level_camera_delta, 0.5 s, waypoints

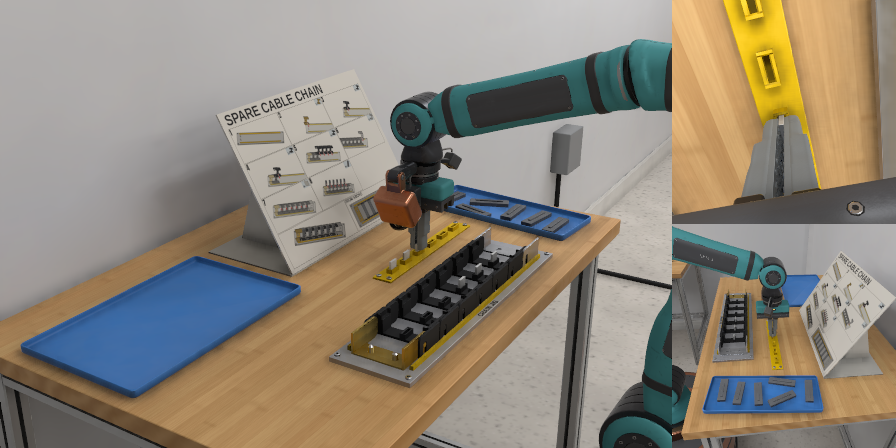R 137 626 1479, 0 100 0, 83 0 -56, 3. Camera 1504, -1 37 93, 100 2 0

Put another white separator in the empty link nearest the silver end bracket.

R500479500500500500497
